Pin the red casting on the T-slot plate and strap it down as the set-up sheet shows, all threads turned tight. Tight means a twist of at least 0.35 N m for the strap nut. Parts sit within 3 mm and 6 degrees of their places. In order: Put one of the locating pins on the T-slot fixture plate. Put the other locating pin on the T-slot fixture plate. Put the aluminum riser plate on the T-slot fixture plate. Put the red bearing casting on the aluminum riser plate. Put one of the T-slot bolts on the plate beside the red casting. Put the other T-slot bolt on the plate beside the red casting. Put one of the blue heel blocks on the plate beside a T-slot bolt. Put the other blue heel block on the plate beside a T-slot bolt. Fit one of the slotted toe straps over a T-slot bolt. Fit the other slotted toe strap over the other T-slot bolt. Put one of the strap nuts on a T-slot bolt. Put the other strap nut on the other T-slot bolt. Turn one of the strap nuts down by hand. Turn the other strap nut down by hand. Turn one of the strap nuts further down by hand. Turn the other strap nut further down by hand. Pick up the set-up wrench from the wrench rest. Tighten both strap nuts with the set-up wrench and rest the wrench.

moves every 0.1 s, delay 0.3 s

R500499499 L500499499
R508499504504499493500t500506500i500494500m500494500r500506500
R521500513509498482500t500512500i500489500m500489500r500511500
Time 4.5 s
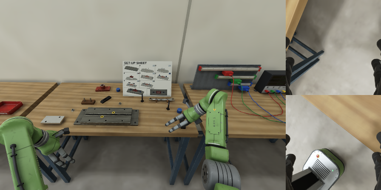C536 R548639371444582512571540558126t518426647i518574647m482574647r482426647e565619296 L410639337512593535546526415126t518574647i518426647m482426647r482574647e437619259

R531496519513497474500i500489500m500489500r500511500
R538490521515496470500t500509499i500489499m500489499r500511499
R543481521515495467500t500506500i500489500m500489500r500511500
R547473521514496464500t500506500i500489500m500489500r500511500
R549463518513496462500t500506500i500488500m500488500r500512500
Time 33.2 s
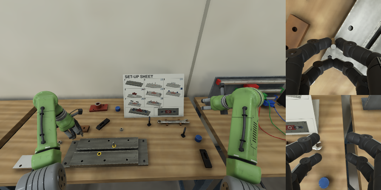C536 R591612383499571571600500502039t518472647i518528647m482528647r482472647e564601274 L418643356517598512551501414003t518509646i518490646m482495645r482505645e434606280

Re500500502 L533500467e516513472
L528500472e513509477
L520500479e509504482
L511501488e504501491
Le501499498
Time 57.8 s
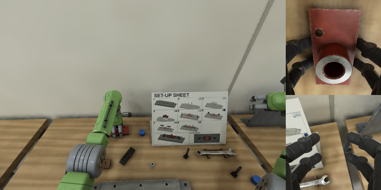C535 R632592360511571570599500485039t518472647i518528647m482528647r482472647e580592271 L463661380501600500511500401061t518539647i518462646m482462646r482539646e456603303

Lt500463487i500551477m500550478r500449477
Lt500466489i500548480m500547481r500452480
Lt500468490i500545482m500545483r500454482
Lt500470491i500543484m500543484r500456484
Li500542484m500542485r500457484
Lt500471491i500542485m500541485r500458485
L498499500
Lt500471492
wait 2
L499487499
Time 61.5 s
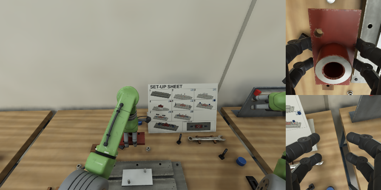C535 R632592359511571570599500485039t518472647i518528647m482528647r482472647e580592271 L487634348500600501502501400057t518537646i518464646m482464646r482537646e463596278

L498497501 B460492500
B471494500
B485497500
hold
hold
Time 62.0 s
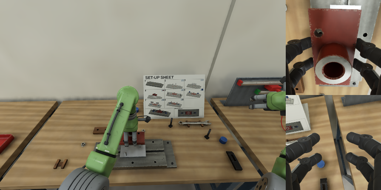C535 R632592360511571570599500485039t518472647i518528647m482528647r482472647e580592273 L486634349500600501502501400057t518537646i518464646m482464646r482537646e463596280

hold
hold
hold
hold
hold
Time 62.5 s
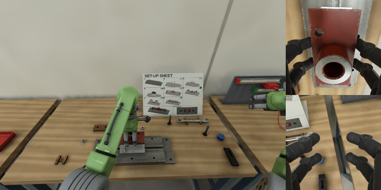C536 R632592360511571569599500485039t518472647i518528647m482528647r482472647e580591269 L487635348500600500502500400057t518537646i518463646m482464646r482537646e464596277

hold
hold
hold
L499505498
Re500499501 L500514496e500520501
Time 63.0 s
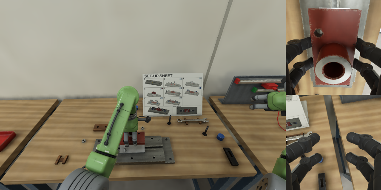C535 R632592360511571570599500485039t518472647i518528647m482528647r482472647e580592271 L487634348500600500502500400057t518537646i518464646m482464646r482537646e463596278

L500517496e500519501
Re499500501 L499512498e500514501
L499505499e500507501
L499499499e500502501
Le500498501
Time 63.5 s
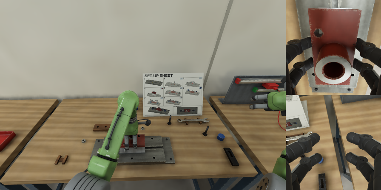C536 R632591359511571570599500485039t518472647i518528647m482528647r482472647e580591271 L487641348500600500502500400057t518537646i518464646m482464646r482537646e463603278

L499495498
L499496498
L499498498
L499500498
L499501498
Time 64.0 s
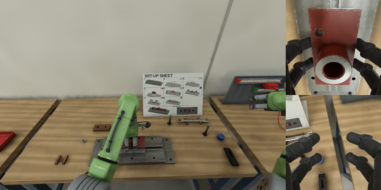C536 R632592359511571570599500485039t518472647i518528647m482528647r482472647e580591270 L487643348500600500502500400057t518537646i518464646m482464646r482537646e463605277

L499501498500499500500
L499501498
L499501498
L499501498
L499501499
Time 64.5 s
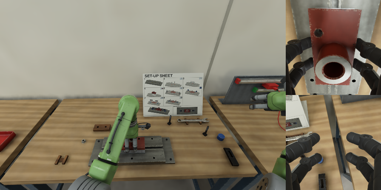C536 R632592360511571570599500485039t518472647i518528647m482528647r482472647e580591270 L487646347500600500503500400057t518537646i518464646m482464646r482537646e463607277

L499501499
L499500499
L499500498
L499501498
L499501498
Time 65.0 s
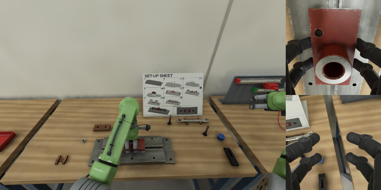C536 R632592360511571570599500485039t518472647i518528647m482528647r482472647e580591270 L487648347500600500503500400057t518537646i518464646m482464646r482537646e463609277

L499501499
Le500499501
hold
hold
R499499498
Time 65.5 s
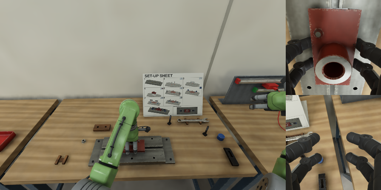C536 R632592360511571570599500485039t518472647i518528647m482528647r482472647e580591271 L487651348500600500503500400057t518537646i518463646m482464646r482537646e463610277

L499500498t500478495i500533491m500532491r500467491
Lt500492499i500512498m500511498r500488498
L499500498t500501500i500499500m500499500r500501500
Lt500501500i500499500m500499500r500501500
Lt500502500i500499500m500499500r500502500
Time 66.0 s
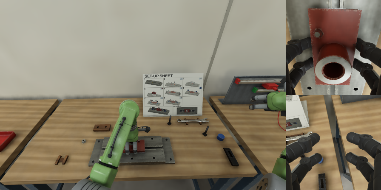C536 R632592360511571570599500485039t518472647i518528647m482528647r482472647e580592271 L487651348500600500503500400058t518537646i518463646m482463646r482537646e463610277

Lt500502500i500499500m500499500r500502500
Lt500505500i500495500m500495500r500505500
Lt500506500i500492500m500493500r500506500
Li500494500
Li500497500m500497500
hold
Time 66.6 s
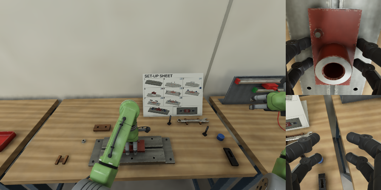C536 R632592360511571570599500485039t518472647i518528647m482528647r482472647e580592271 L487651348500600500503500400070t518543646i518457646m482458646r482543646e463610277

hold
R488515499499493502500t500505500i500495500m500495500r500505500e503512502 L499488499
R478532500497485504500 L499476499
R472542501497481504500t500505500i500495500m500495500r500505500 L499471499
R469545501499480504500t500501500i500499500m500499500r500501500 L497471499501499500500t500496500i500503500m500503500r500496500
R467548500500480503500t500509497i500488496m500488496r500512496 L485472503506493500500t500491500i500509500m500509500r500491500
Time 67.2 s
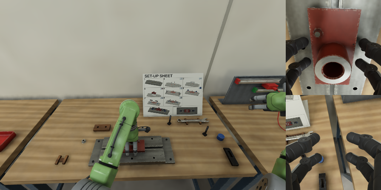C535 R629596360505572569600501492035t518475647i518526647m482526647r482474647e580595271 L487647348500600501503501400075t518546646i518455646m482455646r482546646e463607278

R467547500501481501500t500501500i500498500m500498500r500502500 L471473509511485499500t500487500i500512500m500513500r500487500
R467546500502482499500t500507498i500490497m500490497r500510497 L459479513515479497500t500488500i500512500m500512500r500488500
R468545500503483497500t500497502i500504502m500504502r500496502 L452485515518475496500t500496500i500503500m500503500r500497500
R474536500503486497500 L449487516519473494500t500490498i500516497m500515497r500485497
R481525500503491498500 L448486516519473492500t500499500i500502500m500502500r500499500
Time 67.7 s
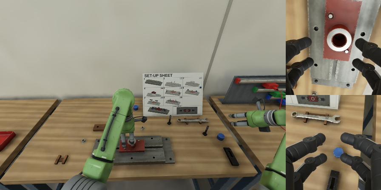C535 R610624361476572565595505530020t518481646i518518645m482518645r482482645e575606268 L476632352500599515522515404053t518534646i518465646m482465646r482535646e459603275

R490513499502495499500t500498500 L447485517517474491500t500497501i500504501m500504501r500496501
L446486518516474489500t500488497i500516496m500516496r500484496
L445485519516474487500t500499501i500500501m500500501r500499501
L444484519515474486500
L444484519513475484500
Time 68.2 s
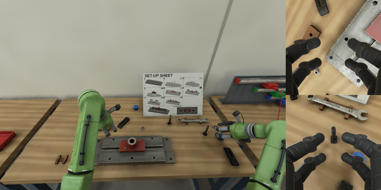C535 R602636361468571564589500545026t518479647i518521647m482521647r482479647e572613266 L451625362500590544564533431042t518529646i518471646m482472646r482529646e449611270

L444484520512475482500
L445484520511476482500i500499500r500502500
L448485519510478482500
L457487515508483484500
L469490510505488489500
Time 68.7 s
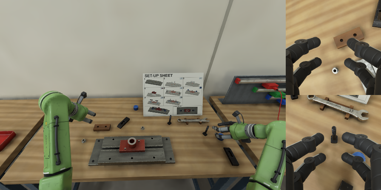C535 R602636361468571563590500545026t518479646i518521647m482521647r482479647e572613266 L421616374499577564595520477040t518528647i518472647m482472647r482527647e439610273

L484495505502493494500
L496498501
Re504520505 Le495519510
Le496519510
Le496519510
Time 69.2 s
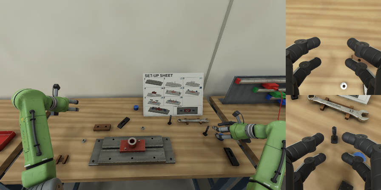C535 R602636361469571563590500545026t518479646i518521647m482521647r482479647e572613266 L404611380499571570600499502040t518528647i518472647m482472647r482528647e433607276

Le495519510
R499499499 Le495519510
Le494519510
Le496518510
L501499498
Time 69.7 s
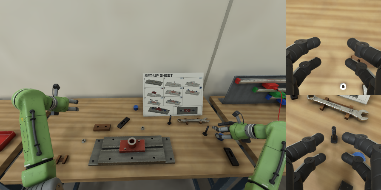C535 R602636361469571563590500544026t518479646i518521647m482521647r482479647e573618267 L404611380499571570600500502040t518528647i518472647m482472647r482528647e433607276

Le497516508
Le497515508
L500500499
hold
R497504505
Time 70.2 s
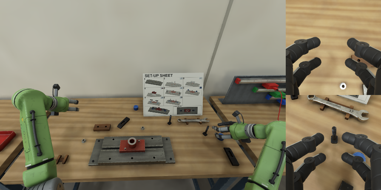C535 R602636361468571563590500545026t518479646i518521647m482521647r482479647e573618267 L405611380499571571600500502040t518528647i518472647m482472647r482528647e432611278

R492513517500501500500
R490518522
R491517518
R493514513
R494513509
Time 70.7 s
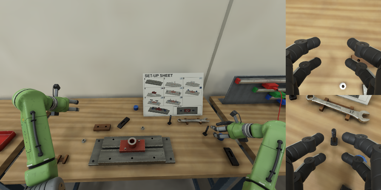C535 R600640366469571563590500544026t518479646i518521647m482521647r482479647e573619270 L405611380499571571600500502040t518528647i518472647m482472647r482528647e432611278

R495513508
R495514508
R495513508
R496512508
R497509505
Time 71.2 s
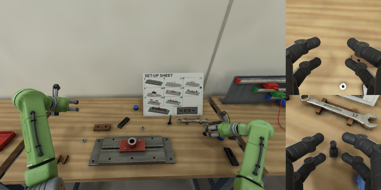C535 R596648373469571563590500544026t518479646i518521647m482521647r482479647e572621272 L405611380499571570600500502040t518528647i518472647m482472647r482528647e432611278

hold
hold
R500498499
Rt500505500i500495500m500495500r500505500
hold
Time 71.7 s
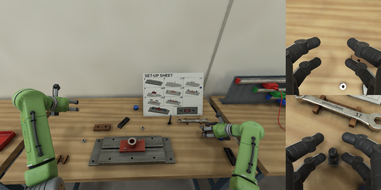C536 R595653376469571564590500544026t518479646i518521647m482521647r482479647e572622273 L405611380499571570600500502040t518528647i518472647m482472647r482528647e432611278

Ri500495500m500495500r500505500
Rt500505500i500495500m500495500r500505500
Rt500505500i500495500m500495500r500505500
Ri500495500m500495500r500505500
Rt500505500i500495500m500495500r500505500
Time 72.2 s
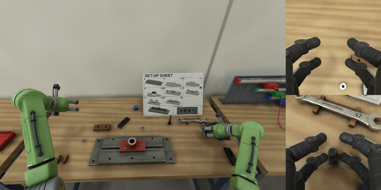C536 R595653376469571564590500544017t518484646i518516647m482516647r482484647e572622273 L405611380499571570600500502040t518528647i518472647m482472647r482528647e432611278

Rt500505500i500495500m500495500r500505500
Ri500495500m500499500r500501500
Rt500505500i500495500m500500499r500500499
Rt500501499i500498499m500495498r500505498
Rt500504498i500493497m500489496r500511496
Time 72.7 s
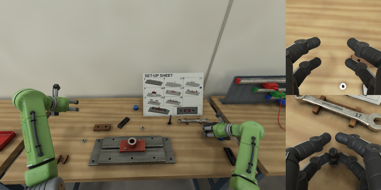C535 R595653376469571564590500544002t518491646i518509647m482512647r482488648e572622273 L405611380499571570600500502040t518528647i518472647m482472647r482528647e432611278

Rt500507495i500488493m500484493r500517493
Rt500510495i500485492m500481492r500519492
Rt500503499i500495498m500491497r500509497
Rt500501500i500499499m500493498r500506498
Rt500500499
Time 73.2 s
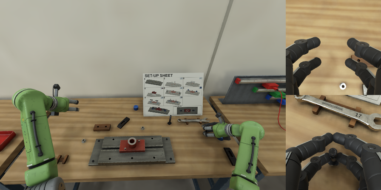C536 R595653376469571564590500544000t518494646i518506646m482511647r482489647e572622273 L405611380499571570600500502040t518528647i518472647m482472647r482528647e432611278

Rt500501499
hold
Rm500493497
hold
Rt500502500i500497499
R501497498
R500488498
R498478498
R490477495497495499500
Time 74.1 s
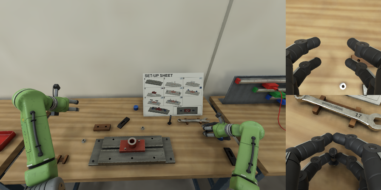C536 R595653376469571564590500544000t518493646i518506645m482511647r482489647e572622273 L405611380499571570600500502040t518528647i518472647m482472647r482528647e432611278

R481482492494489498500
R476489490493485499500
R474493489492484500500
R473496488493483500500
R471496488494482500500
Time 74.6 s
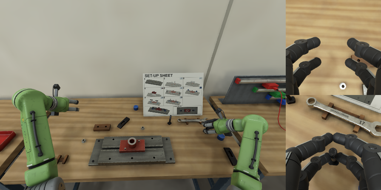C535 R588644373463575554583502555000t518493646i518507646m482511647r482489647e572616276 L405611380499571570600500502040t518528647i518472647m482472647r482528647e432611278

R471497487495482501500
R469497487495482502500
R469497487497482502500
R468498486498482502500
R467499485499482503500
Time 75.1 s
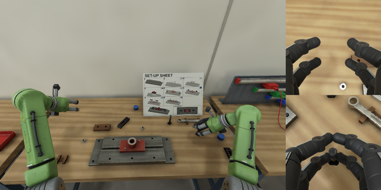C536 R574643367450580534564509576000t518493646i518507646m482511647r482489647e570610280 L405611380499571570600500502040t518528647i518472647m482472647r482528647e432611278

R467498486500482504500
R468498486501482504500
R468498486501482504500e492499503 L500499499e500499501
R466499485502483504500 Le499504502
R465498485504483504500
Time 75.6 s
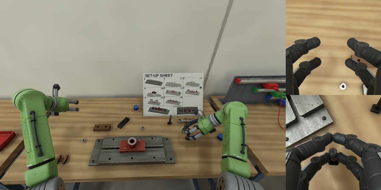C536 R556642359438577514536512593000t518493646i518507646m482511647r482489647e566607280 L405611380499571570600500502040t518528647i518472647m482472647r482528647e432611278

R465497484506484504500
R467498484507485504500
R474505487507488504500
R482513491505492503500
R491519495502496501500
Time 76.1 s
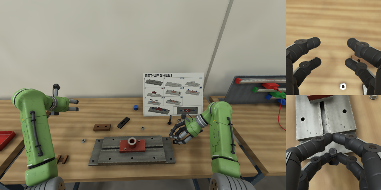C536 R537641351432573499505506600000t518493646i518507646m482511647r482489647e559608278 L405611380499571570600500502040t518528647i518472647m482472647r482528647e432611278

R497519498
R500512499
hold
hold
hold
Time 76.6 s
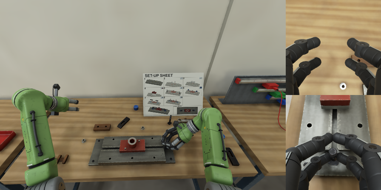C536 R530649348430571496494500600000t518493646i518507646m482511647r482489647e558614276 L405611380499571570600500502040t518528647i518472647m482472647r482528647e432611278

R500499499501499500500
R499501499502498500500
R497501499502498500500
R496500498
R496499498
